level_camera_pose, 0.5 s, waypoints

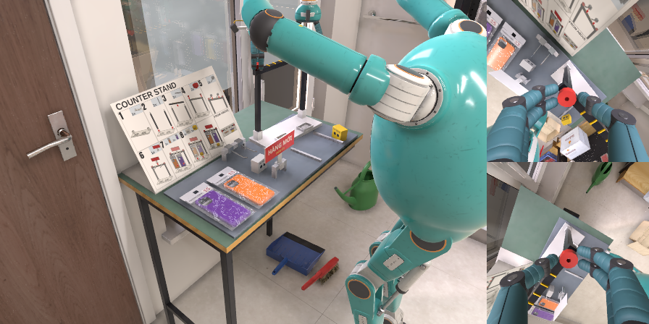R 218 402 1357, 0 100 0, 99 0 -16, 29, tips 0 -23 145, 12 22 147, -12 23 147. L 34 403 1190, 0 100 1, 0 -1 100, 28, tips 0 23 145, 12 -22 146, -12 -22 146. Base. Camera 713, -2 55 83, 100 3 0
R554600589500600500599500484029t500500500i500500500m500500500 L508601548500600501500499600028t500500500i500500500m500500500 B500500500

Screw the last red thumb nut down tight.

R555600589499600500574500568028 L508601547500600501413500549028
